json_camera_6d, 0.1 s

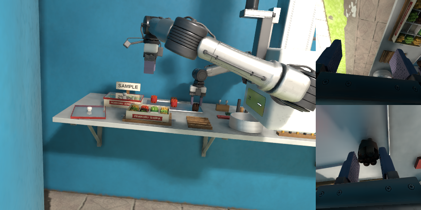R 232 -13 1565, -8 97 24, 99 9 -4, 40. L -33 -148 1067, -8 97 24, 4 -24 97, 94. Base. Camera 407, 8 -97 -24
{"right": {"position": [0.232, -0.013, 1.565], "rotation": [0.058, -0.241, 0.969, 0.995, 0.093, -0.037], "gripper": 0.040}, "left": {"position": [-0.033, -0.148, 1.067], "rotation": [-0.996, -0.091, 0.022, 0.043, -0.241, 0.969], "gripper": 0.094}, "base": [0.000, 0.000, 0.000]}

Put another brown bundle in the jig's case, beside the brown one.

{"right": {"position": [0.232, -0.013, 1.565], "rotation": [0.059, -0.240, 0.969, 0.995, 0.093, -0.037], "gripper": 0.036}, "left": {"position": [-0.033, -0.148, 1.067], "rotation": [-0.996, -0.091, 0.022, 0.043, -0.241, 0.969], "gripper": 0.094}, "base": [0.000, 0.000, 0.000]}
